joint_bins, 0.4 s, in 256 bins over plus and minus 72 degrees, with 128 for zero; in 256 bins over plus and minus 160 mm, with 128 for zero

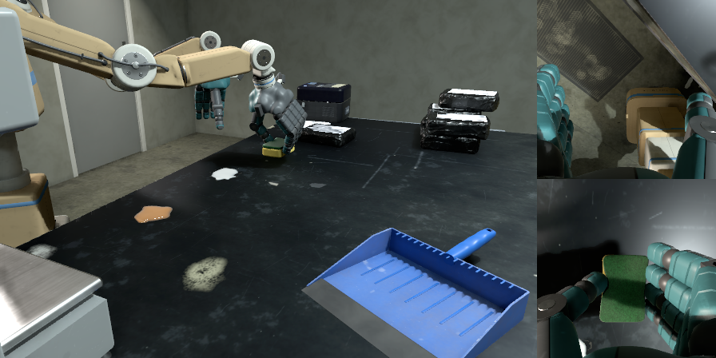R joints 65 8 37 -160 78 -125, 785 -111 78, 31 18 -93, 70 -71 9, 50, tips 0 -39 180, 43 36 183, 14 36 183, -14 36 183, -43 36 183. L joints 52 15 64 17 -113 99, 653 243 81, 0 0 -100, 0 -100 0, 156, tips 0 97 180, 43 -93 183, 14 -93 183, -14 -93 183, -43 -93 183. Torso joints 517. Camera 372 -1268 406, 29 89 -35, 95 -31 -1

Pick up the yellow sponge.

126 128 132 128 131 129 78 128 128 128 128 128 128 128 128 128 128 128 128 128 128 128 128 128 128 128 128 128 255 128 128 128 128 128 128 128 128 128 128 128 128 128 128 128 128
